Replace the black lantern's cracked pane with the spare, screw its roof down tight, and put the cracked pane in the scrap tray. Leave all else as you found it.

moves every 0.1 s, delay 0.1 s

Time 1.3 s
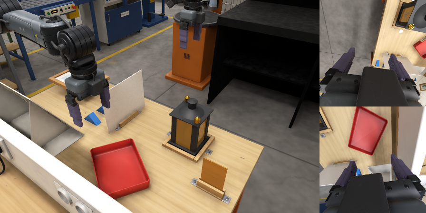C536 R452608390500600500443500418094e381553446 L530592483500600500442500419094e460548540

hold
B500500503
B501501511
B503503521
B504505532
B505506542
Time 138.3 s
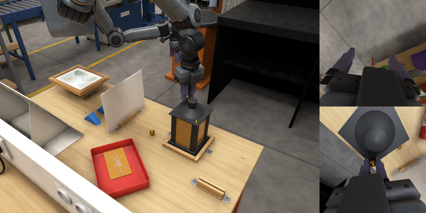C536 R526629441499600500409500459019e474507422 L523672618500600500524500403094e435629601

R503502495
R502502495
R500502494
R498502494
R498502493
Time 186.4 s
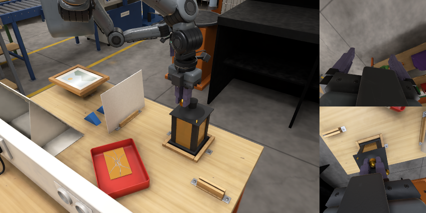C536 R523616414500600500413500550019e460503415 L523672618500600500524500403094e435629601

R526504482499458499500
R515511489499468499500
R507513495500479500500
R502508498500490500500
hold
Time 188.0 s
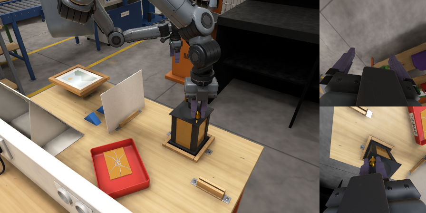C536 R531624409500600500400500500019e470507419 L523672618500600500524500403094e435629601

R500505500
R500505500
R500505500
R500505500
R501505500
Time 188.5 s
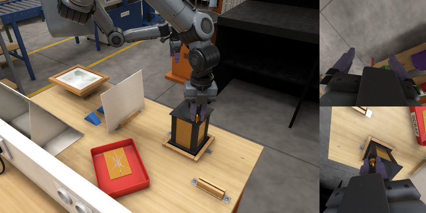C536 R531628409500600500400500500019e471508418 L523672618500600500524500403094e435629601

R501504500
hold
R500500500
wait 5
R501500500500523500500
R501501500500547500500
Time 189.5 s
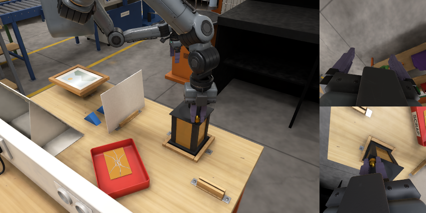C536 R531629409500600500400500500019e472509418 L523672618500600500524500403094e435629601

R501501500500554500500
R500501500500554500500
R500501500500555499500
R500501500500555499500
R500501500500555500500
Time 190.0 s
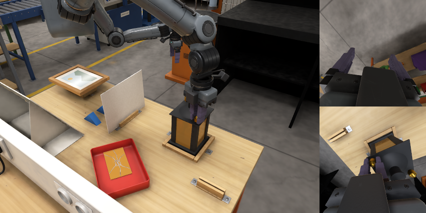C536 R531629409500600500444500583019e468516410 L523672618500600500524500403094e435629601

R500501501500555500500
R500501501500555499500
R500501501500555499500
R501501501500554500500
R501501501501554500500
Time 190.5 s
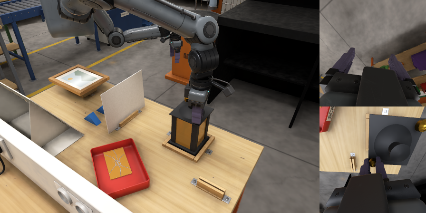C536 R531629409500600499555501584019e464527403 L523672618500600500524500403094e435629601

R501501501501555499500
R501501502500555500500
R501501502500554500500
R501501502501554499500
R501501501501555499500e500504499
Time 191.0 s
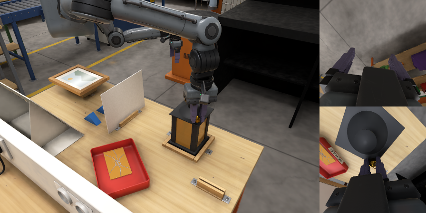C536 R531629409500600499600500494019e463534400 L523672618500600500524500403094e435629601

R502501501500555500500
R502501501500554500500e502500501
R502501501500554499500e500500500
R502501501500555499500e500500500
R502501501500555499500e500500500
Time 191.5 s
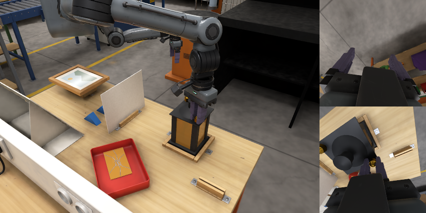C536 R531629409499600499553500415019e463534400 L523672618500600500524500403094e435629601

R502501501500554499500
R502501500500554499500e499502499
R502501500500555499500
R502502500500551499510
R502502500500531499509
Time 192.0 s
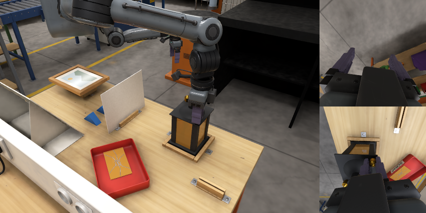C536 R531629409499600500452500412019e463535400 L523672618500600500524500403094e435629601

hold
R501502500500501499500
R501501500500500500500
R500500500
R500500500500496500500
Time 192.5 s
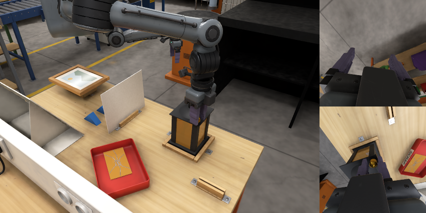C536 R532630409500600501430500429028e463537399 L523672618500600500524500403094e435629601

R499500500500477500500
R499499501500456500500
R500499501500447499500
R501500500500445499500
R500501500500445500500e504483507
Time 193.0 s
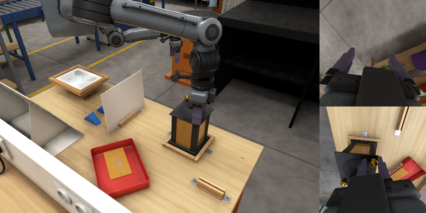C536 R531629409500600500479500402028e463534400 L523672618500600500524500403094e435629601

R500500500499445500500
R500499500500445500500
R500500500500446500500
R500500500500446500500
R500500500500445500500
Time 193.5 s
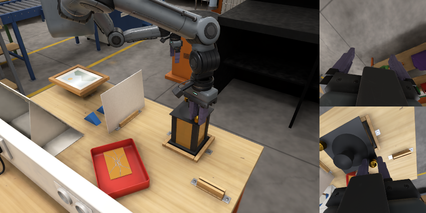C536 R531629409500600500575500434028e465526404 L523672618500600500524500403094e435629601

R500500499500445500500
R500500500500446500500
R500500500500446500500e506483513
R500500500500445500500
R500499500500445500500
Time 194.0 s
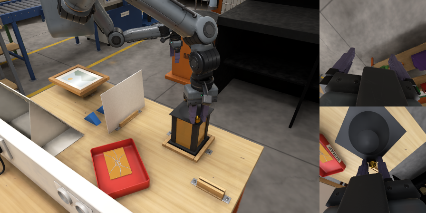C536 R531630409500600500595500532028e468517410 L523672618500600500524500403094e435629601

R500499500500446499500
R500500500500446499500
R500500500500445500500e510486517
R500500500500445500500
R500500500500446500500
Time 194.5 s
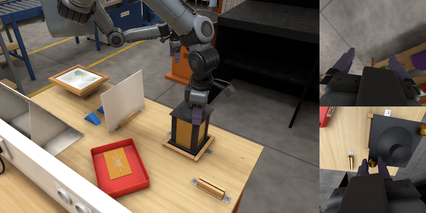C536 R531629409500600500507500600028e474508420 L523672618500600500524500403094e435629601

R500500500500446500500e504496508
R500500500500446500500e500500500
R500500500500446500500e499501498
R500500500500445500500e499501499
R500500500500445500500e501500502
